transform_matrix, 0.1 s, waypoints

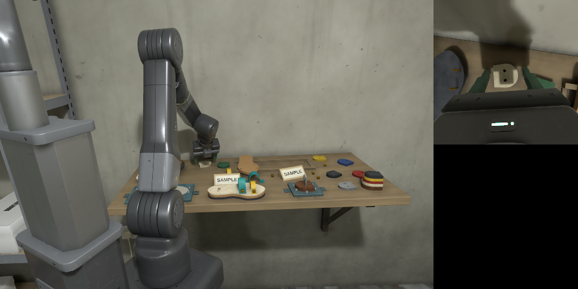R 561 172 23, 40 36 -84, 67 -74 0, 73. Base. Camera -356 -433 461, 82 48 -32, 49 -87 -6
matrix: 0.621 0.671 0.405 0.561 0.563 -0.742 0.365 0.172 0.545 0.001 -0.839 0.023; gripper: 0.073
base: 0.000 0.000 0.000

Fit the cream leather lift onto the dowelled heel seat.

matrix: 0.632 0.661 0.404 0.561 0.554 -0.750 0.361 0.171 0.542 -0.004 -0.840 0.020
